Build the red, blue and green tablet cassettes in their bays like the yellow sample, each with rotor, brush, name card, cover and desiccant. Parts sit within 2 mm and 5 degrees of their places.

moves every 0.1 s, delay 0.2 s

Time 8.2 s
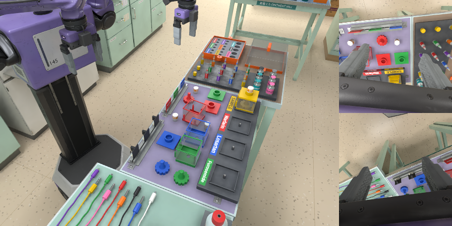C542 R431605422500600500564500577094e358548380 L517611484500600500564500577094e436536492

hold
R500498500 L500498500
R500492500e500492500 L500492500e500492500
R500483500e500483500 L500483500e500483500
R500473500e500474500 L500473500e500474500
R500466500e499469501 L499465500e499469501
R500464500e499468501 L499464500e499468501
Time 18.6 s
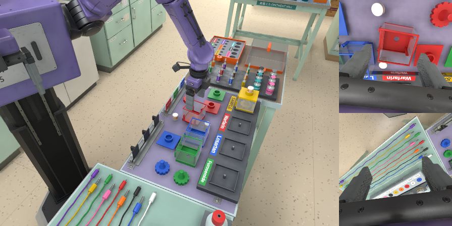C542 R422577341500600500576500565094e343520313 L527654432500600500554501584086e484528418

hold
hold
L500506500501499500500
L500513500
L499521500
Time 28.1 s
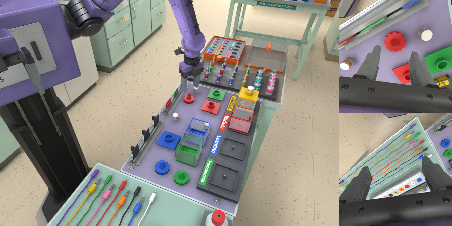C542 R422577341500600500576500565094e343520313 L524658463500600500588500548053e490528444

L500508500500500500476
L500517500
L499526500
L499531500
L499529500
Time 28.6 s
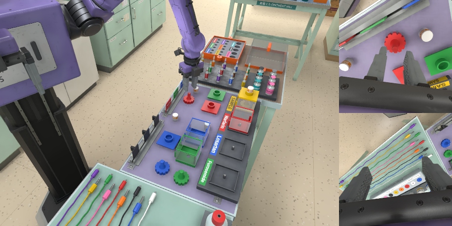C542 R422577341500600500576500565094e343520313 L524660463500600500588500548029e492531445

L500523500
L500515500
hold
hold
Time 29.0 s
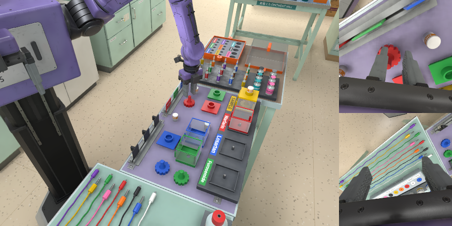C542 R422577341500600500576500565094e343520313 L523668463499600500588500548029e495536447

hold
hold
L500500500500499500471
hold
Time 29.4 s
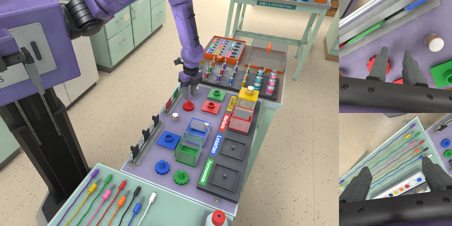C542 R422577341500600500576500565094e343520313 L524670463500600500588500548029e495537447

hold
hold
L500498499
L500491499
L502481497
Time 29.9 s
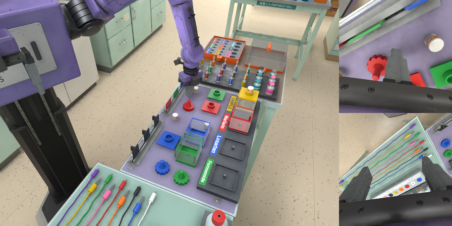C542 R422577341500600500576500565094e343520313 L524670463500600500587500549000e495537447

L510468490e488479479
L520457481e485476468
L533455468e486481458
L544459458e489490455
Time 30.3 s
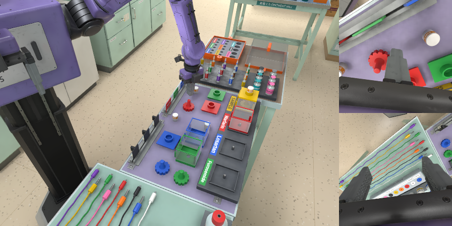C542 R422577341500600500576500565094e343520313 L526663461500600500587500549000e493532443

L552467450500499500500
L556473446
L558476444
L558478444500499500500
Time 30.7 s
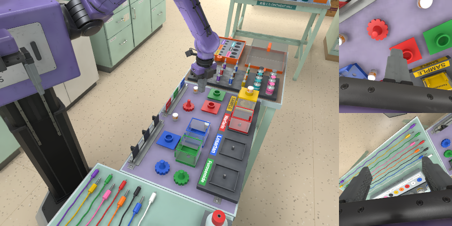C542 R422577341500600500576500565094e343520313 L539651448500600500587500549000e490531430

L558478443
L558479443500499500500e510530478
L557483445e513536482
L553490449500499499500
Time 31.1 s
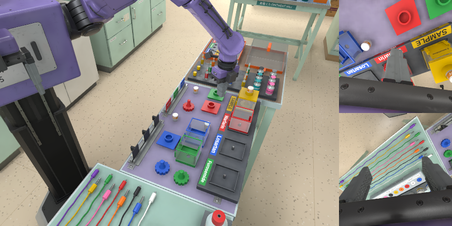C542 R422577341500600500576500565094e343520313 L557645431500600500587500550000e492537422

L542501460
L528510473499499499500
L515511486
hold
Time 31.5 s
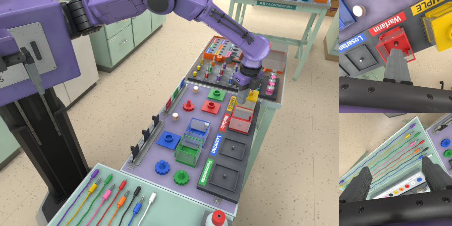C542 R422577341500600500576500565094e343520313 L570643418500600501586500551000e496549419

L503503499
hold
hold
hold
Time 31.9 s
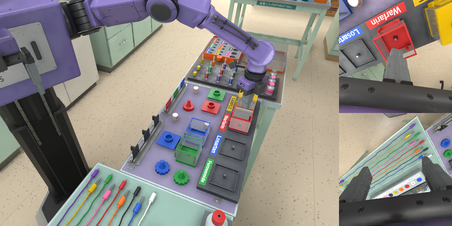C542 R422577341500600500576500565094e343520313 L572645416500600500586500551000e497552419

L494501504500500500540
L486503509500499500540
L473506518500499500540
L461509526500498500514
L449512534500497500500e486466501
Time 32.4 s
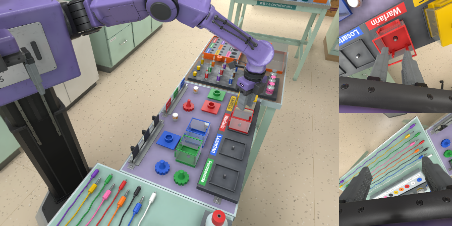C542 R422577341500600500576500565094e343520313 L570646417500600500586500551052e496549419

L442514539500497500500
L438515542501496500500
L436515543
L435515543501496501500
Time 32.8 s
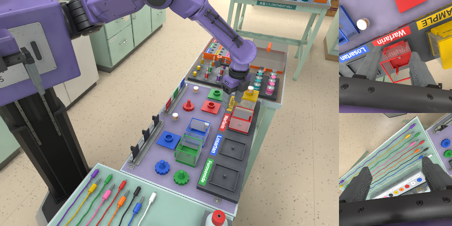C542 R422577341500600500576500565094e343520313 L556649427501600500584500554054e492539420

L435515542
L438515541500496501500e494481525
L443514537
L454511530500497501500
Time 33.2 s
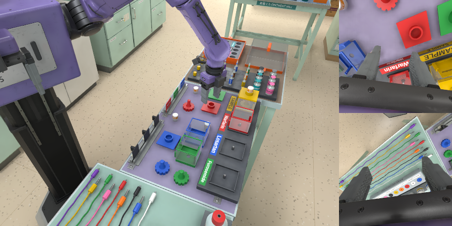C542 R422577341500600500576500565094e343520313 L538654440501600500582499557054e489531426

L466508522
L479505514
L489503507
hold
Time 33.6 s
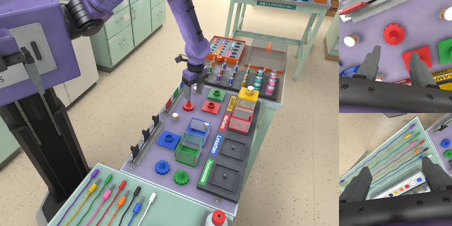C542 R422577341500600500576500565094e343520313 L524657449500600500581500559054e489528433

hold
hold
L500508500500500500476
L500516500
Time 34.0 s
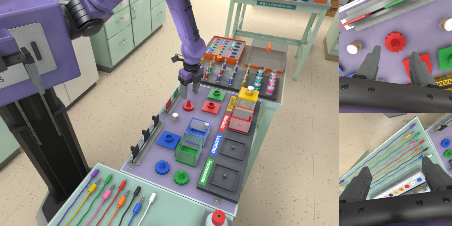C542 R422577341500600500576500565094e343520313 L522658450500600500581500559054e489528434

L500525500
L500530500
L500529500
L499524500
